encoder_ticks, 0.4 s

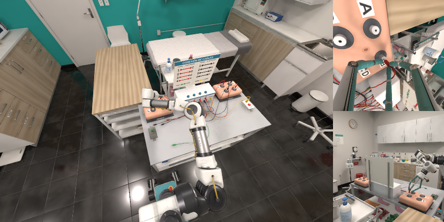R joints 115 13 -124 76 78 -75 109, 836 -153 141, 45 -40 -80, 57 -56 60, 18, tips 0 -27 200, 7 5 200, -8 6 200. Torso joints 263. Base. Camera 146 -24 975, 53 -15 -84, -27 -96 0
3359,2195,642,2908,2932,1198,3284,18,0,-27,200,7,5,200,-8,6,200,263,0,0,2048

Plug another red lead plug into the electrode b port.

3353,2194,641,2907,2929,1200,3287,4,0,-26,200,-2,4,197,1,5,198,263,0,0,2048
